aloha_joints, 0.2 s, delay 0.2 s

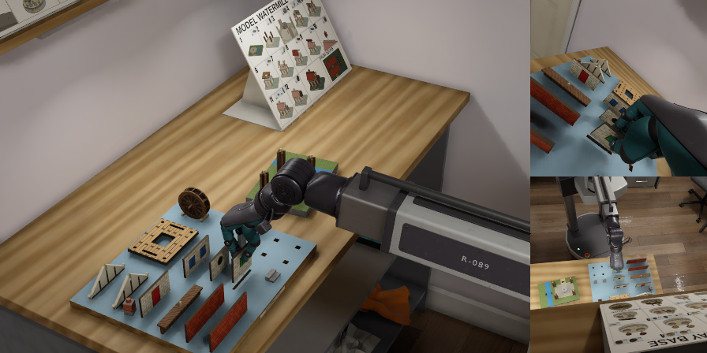R joints 13 94 69 -2 -58 3, 691 -143 934, -1 0 -100, 96 -28 -1, 0, tips 15 40 122, 23 55 121, 6 54 123, -8 29 64, -17 31 57. Torso joints 592. Base. Camera 336 1049 1954, 20 -80 -56, -97 -24 -2
[0.234, 1.648, 0.069, -0.032, -1.010, 0.055, 0.00, 0.015, 0.040, 0.122, 0.023, 0.055, 0.121, 0.006, 0.054, 0.123, -0.008, 0.029, 0.064, -0.017, 0.031, 0.057, 0.592, 0.000, 0.000, 0.000]

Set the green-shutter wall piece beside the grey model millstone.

[0.268, 1.666, 0.067, -0.141, -1.040, 0.238, 0.00, 0.017, 0.056, 0.114, 0.022, 0.047, 0.118, 0.005, 0.045, 0.118, -0.008, 0.029, 0.063, -0.016, 0.031, 0.057, 0.592, 0.000, 0.000, 0.000]
